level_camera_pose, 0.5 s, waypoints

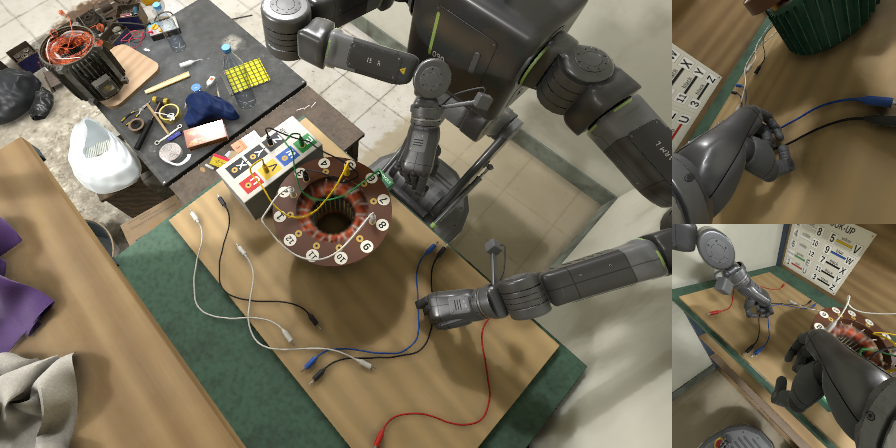R 191 678 362, 30 94 -16, -46 0 -89, 14, tips 17 27 106, 17 68 108, 7 43 74, -10 40 66, -22 39 59. L 213 810 110, 0 100 0, 100 0 7, 0, tips 18 -37 102, 19 -60 103, 6 -43 71, -10 -40 63, -21 -39 57. Base. Camera 832, -2 93 37, 100 2 0
R548670340530594484454500411014t500500500i500500500m500500500r500500500l500500500 L553703277500600500600500507000t500500500i500500500m500500500r500500500l500500500 B500500500

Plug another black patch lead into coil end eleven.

Rt500501500i499500500l500499500 L554703277500600500600500507010t499508505i499497505m500500504r500500503l500500503
